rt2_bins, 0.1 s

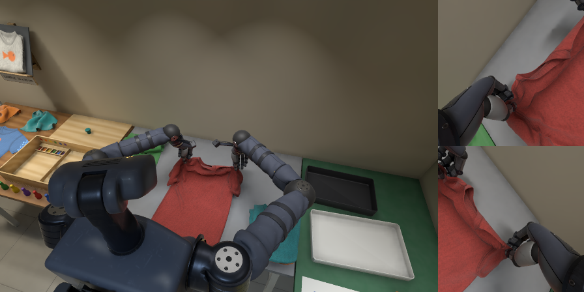R 601 -129 111, -31 -9 -95, 91 25 -33, 0, tips 16 43 123, 21 57 126, 4 53 125, -13 48 122, -28 50 109. L 602 124 77, -30 8 -95, -92 23 31, 0, tips 17 -44 122, 20 -58 125, 4 -52 124, -12 -50 122, -27 -52 110. Base. Camera -121 -270 1020, 66 20 -72, 27 -96 -2

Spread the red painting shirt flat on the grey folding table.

0 130 125 134 127 134 126 255 128 128 128 128 128 128 128 128 128 128 128 128 128 128 128 130 128 128 129 130 129 255 128 128 128 128 128 128 128 128 128 128 128 128 128 128 128 128 128 128
